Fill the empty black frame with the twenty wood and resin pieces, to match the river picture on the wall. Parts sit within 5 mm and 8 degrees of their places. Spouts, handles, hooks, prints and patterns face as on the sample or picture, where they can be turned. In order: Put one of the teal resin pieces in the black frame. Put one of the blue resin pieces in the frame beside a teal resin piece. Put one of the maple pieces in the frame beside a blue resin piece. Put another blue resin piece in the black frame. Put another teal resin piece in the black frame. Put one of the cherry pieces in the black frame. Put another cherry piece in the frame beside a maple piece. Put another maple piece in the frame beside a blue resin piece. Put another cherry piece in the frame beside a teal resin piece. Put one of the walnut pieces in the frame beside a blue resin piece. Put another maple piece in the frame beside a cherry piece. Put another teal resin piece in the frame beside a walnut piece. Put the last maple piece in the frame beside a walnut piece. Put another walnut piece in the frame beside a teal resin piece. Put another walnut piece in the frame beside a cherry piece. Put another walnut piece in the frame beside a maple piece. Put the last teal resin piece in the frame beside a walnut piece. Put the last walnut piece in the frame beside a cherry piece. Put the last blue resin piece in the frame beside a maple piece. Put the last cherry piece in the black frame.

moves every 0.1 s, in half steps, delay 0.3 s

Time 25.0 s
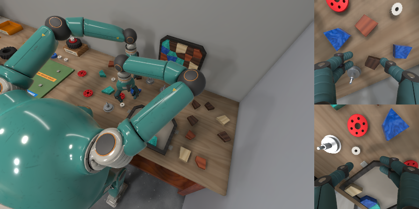C555 R474664369500600500588500547057t500462646i512536646m488536646e537591333 L475664421501600500449500586058t500538646i512463647m488463647e405590402

hold
R504500498 L500500500
R514500498500504500500 L492500512
R532500498500510500500 L484500529
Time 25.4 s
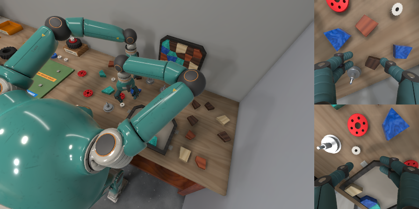C555 R474664370500600500588500547057t500462646i512536646m488536646e537591333 L475664421500600500449500586058t500538646i512463647m488463647e404590402

R555500496500518500500 L474500548
R573500493500526500500 L466500564
R589500491500530500500 L461500573
R598500491500532500500 L459504573
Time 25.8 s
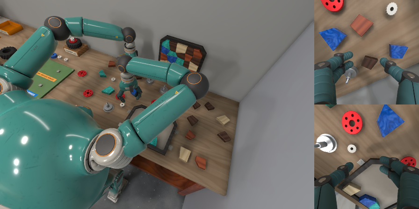C555 R481664369500600500591500540057t500462646i512536646m488536646e541591327 L472664427500600500449500586058t500538646i512463647m488463647e402591404

R601500492500534500500 L466516560
R601500492500534500500e525502431 L478528540
R601500492500534500500e520498433 L489528520
R600498491500534500500 L499522507
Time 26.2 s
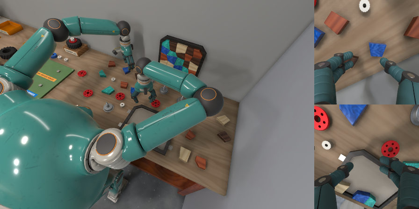C555 R501664367500600500598500517057t500462646i512536646m488536646e549593311 L464666442501600500449500586058t500538646i512463647m488463647e399596406

R596500490499532498500 L501512502
R588504493499530498500 L502502499
R569516495500526500500
R548526495500520500500
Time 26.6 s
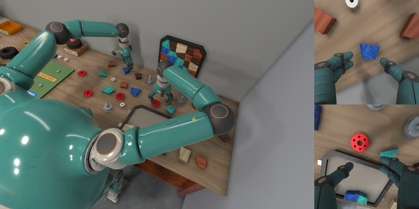C555 R523664365500600500600500492057t500462646i512536646m488536646e553594298 L462670445500600500449500586058t500538646i512463647m488463647e399599407

R525528498499512498500
R507522501
R499512503
R498504501
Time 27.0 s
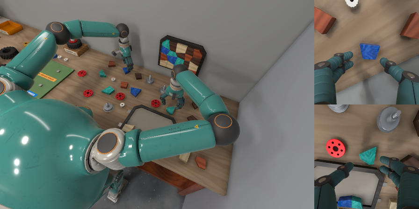C555 R534669364500600500597500477057t500462646i512536646m488536646e554596294 L462670445500600500449500586058t500538646i512463647m488463647e399599407

hold
hold
R499512503501500502500 L493512503499498503500
R500524504t500503500i500498500m500497500 L487524505t500499500
R502532504t500504499 L491534504t500496500i500503500m500503500
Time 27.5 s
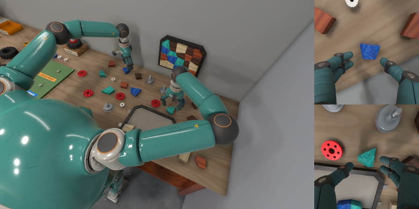C555 R534670364500600500597500477057t500462646i512536646m488536646e554596294 L462670445500600500449500586058t500538646i512463647m488463647e399599407

R501530502t500502500 L497534503t500498500
R500526500t500504499i500497500m500497500 L500528500t500496499i500504499m500504499
R500520500t500504500i500496500m500496500 L500522500t500497500i500503500m500503500
R500512500t500505500i500495500m500495500 L500514500t500495500i500505500m500505500
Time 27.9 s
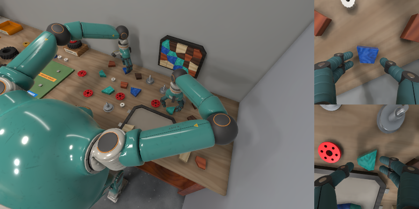C555 R534676365499600500597501477053t500465645i512535646m488534646e555599296 L461676445499600500448500585055t500536646i512464647m488464647e399602408

Rt500504500i500495500m500495500 Lt500495500m500505500
Rt500504500i500495500m500495500 L498500501t500495500i500505500m500505500
R499500498t500499500i500501500m500495500 L497500499t500501500i500500501m500505500
Ri500501500m500495500 Lt500501500m500505500
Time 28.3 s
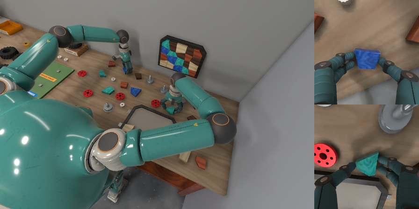C555 R534679364499600500597501477045t500469645i512531646m488530647e555600296 L461680445499600500448500585047t500532646i512468646m488468647e399604408

Rt500503499i500497499m500498499 Lm500505500
Rt500509498i500493499m500497499 Li500500499m500505500
Rt500513497i500491498m500494498 Lt500495499i500504499m500502499
R500498500 Lt500491498i500507498m500504499
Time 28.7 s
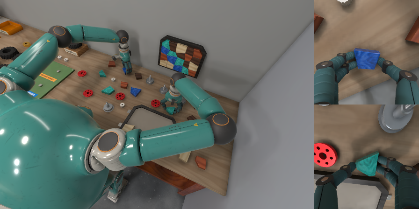C555 R534679364499600500597501477044t500468645i512531647m488527647e555600296 L460680445499600500448500585044t500532646i512468647m488473647e398603409

R500488500i500491498m500492498 Lt500487497i500509498m500506498
R500474500502496499500e496486495 Lm500507498
R499466498502472499500e495482493 Li500509499m500508498
R497464499500446500500 Li500510498
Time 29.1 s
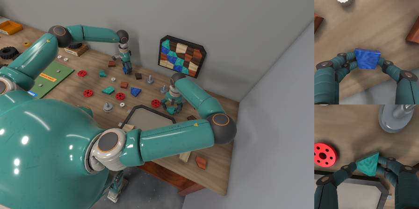C555 R534679364499600500597501477041t500471645i512530646m488527646e555599296 L460680445499600500448500585041t500531645i512470647m488474647e398603409

R493470499498430501500
R489466500500422500500 Li500509498m500508498
R484470498500420500500
R478472499499420498500
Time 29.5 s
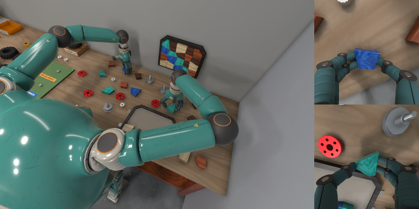C555 R534672364499600500600501504041t500471645i512530646m488527646e554597294 L460680445499600500448500585040t500530645i512470647m488475646e398603408

R473478498499420498500e496488506
R471482499500420500500
R469486498500420500500
R468490496500420500500
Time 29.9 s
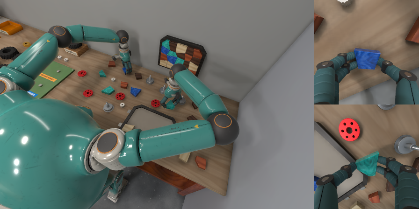C555 R530666364500600499580501560041t500471645i512530646m488527646e554595295 L460680445499600500448500585040t500530645i512470647m488475646e398603408

R466490497500420500500
R466494497500420500500
R466496497500420500500e496496512
R466496497500420500500e496494512
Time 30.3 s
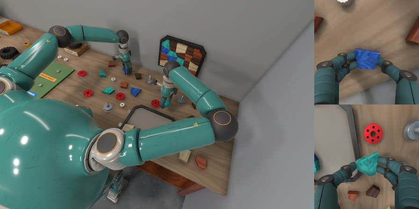C555 R523663363500600499532501595041t500471645i512530646m488527646e554595297 L460680445499600500448500585040t500530645i512470647m488475646e399603408

R465498499500420500500e495498519
R464500498500420500500e497502519
R464500498502420499500e496502517
R464500498502420499500e497500519
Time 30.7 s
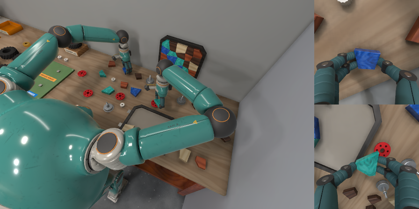C555 R515662363500600499472501596041t500471645i512530646m488527646e553594300 L460680445499600500448500585040t500530645i512470647m488475646e399603408

R466500497500420500500e496502521
R466498497500420500500e495502519
R466502497500420500500e494504522
R467500499500420500500e494502522
